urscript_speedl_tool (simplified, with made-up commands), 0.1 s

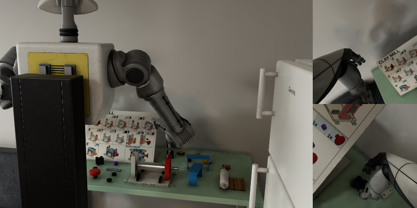R 84 645 1745, 0 100 0, 5 0 100, 56, tips 13 15 134, 25 87 135, 7 87 136, -11 87 131. L -449 307 1751, 0 100 0, -18 0 -98, 104, tips 9 10 133, 25 -112 135, 7 -113 135, -11 -113 131. Base. Camera 707, 0 21 98, 100 -1 0

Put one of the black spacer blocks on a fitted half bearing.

right: speedl(in_tool([0.001, 0.000, 0.069, 0.00, 0.00, 0.00]), a=5)
right: rq_move(129)
right: set_thumb([-0.002, 0.036, 0.001])
right: set_index([0.002, -0.033, 0.000])
right: set_middle([0.000, -0.040, -0.010])
right: set_ring([0.000, -0.031, 0.005])
left: speedl(in_tool([0.000, 0.000, 0.000, 0.00, 0.00, 0.00]), a=5)
left: rq_move(0)
left: set_thumb([0.000, 0.000, 0.000])
left: set_index([0.000, 0.000, 0.000])
left: set_middle([0.000, 0.000, 0.000])
left: set_ring([0.000, 0.000, 0.000])
set_base([0.000, 0.000, 0.00])
